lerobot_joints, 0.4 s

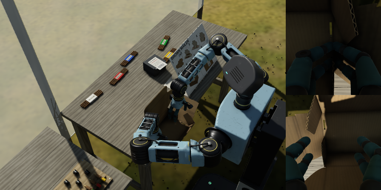R joints 100 30 -118 111 90 -66 -8, 401 -86 118, 0 0 -100, 5 100 0, 84, tips 19 -49 131, 19 51 131, -19 51 131, -19 -50 131. L joints 84 32 -115 98 84 -65 -24, 421 117 38, -7 0 -100, 5 100 0, 0, tips 19 5 129, 19 -5 129, -19 -6 130, -19 7 131. Torso joints 729. Base. Camera -124 867 1495, 42 -52 -75, -81 -58 -6
{"right_j1.pos": 99.8, "right_j2.pos": 30.0, "right_j3.pos": -118.2, "right_j4.pos": 111.2, "right_j5.pos": 89.8, "right_j6.pos": -65.5, "right_j7.pos": -8.1, "right_grip.pos": 76, "right_thumb_x.pos": 18.7, "right_thumb_y.pos": -49.5, "right_thumb_z.pos": 131.1, "right_index_x.pos": 18.6, "right_index_y.pos": 51.2, "right_index_z.pos": 131.5, "right_middle_x.pos": -18.6, "right_middle_y.pos": 51.5, "right_middle_z.pos": 131.4, "right_ring_x.pos": -18.6, "right_ring_y.pos": -50.4, "right_ring_z.pos": 131.1, "left_j1.pos": 84.4, "left_j2.pos": 32.0, "left_j3.pos": -115.0, "left_j4.pos": 98.4, "left_j5.pos": 84.1, "left_j6.pos": -64.6, "left_j7.pos": -24.5, "left_grip.pos": 0, "left_thumb_x.pos": 18.7, "left_thumb_y.pos": 4.8, "left_thumb_z.pos": 129.1, "left_index_x.pos": 18.6, "left_index_y.pos": -4.9, "left_index_z.pos": 129.5, "left_middle_x.pos": -18.6, "left_middle_y.pos": -6.1, "left_middle_z.pos": 130.3, "left_ring_x.pos": -18.6, "left_ring_y.pos": 6.5, "left_ring_z.pos": 130.6, "t1.pos": 728.9, "forward.pos": 0.0, "left.pos": 0.0, "turn_left.pos": 0.0}

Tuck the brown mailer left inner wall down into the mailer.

{"right_j1.pos": 100.1, "right_j2.pos": 32.2, "right_j3.pos": -119.4, "right_j4.pos": 112.1, "right_j5.pos": 90.5, "right_j6.pos": -67.6, "right_j7.pos": -8.1, "right_grip.pos": 48, "right_thumb_x.pos": 18.7, "right_thumb_y.pos": -31.9, "right_thumb_z.pos": 131.1, "right_index_x.pos": 18.6, "right_index_y.pos": 35.2, "right_index_z.pos": 131.3, "right_middle_x.pos": -18.6, "right_middle_y.pos": 35.4, "right_middle_z.pos": 131.3, "right_ring_x.pos": -18.6, "right_ring_y.pos": -32.9, "right_ring_z.pos": 131.0, "left_j1.pos": 84.2, "left_j2.pos": 31.9, "left_j3.pos": -115.1, "left_j4.pos": 98.0, "left_j5.pos": 84.2, "left_j6.pos": -64.6, "left_j7.pos": -24.8, "left_grip.pos": 0, "left_thumb_x.pos": 18.7, "left_thumb_y.pos": -4.2, "left_thumb_z.pos": 124.1, "left_index_x.pos": 18.6, "left_index_y.pos": 11.1, "left_index_z.pos": 119.5, "left_middle_x.pos": -18.6, "left_middle_y.pos": 13.9, "left_middle_z.pos": 119.3, "left_ring_x.pos": -18.6, "left_ring_y.pos": -13.5, "left_ring_z.pos": 119.5, "t1.pos": 728.8, "forward.pos": 0.1, "left.pos": 0.0, "turn_left.pos": 0.0}
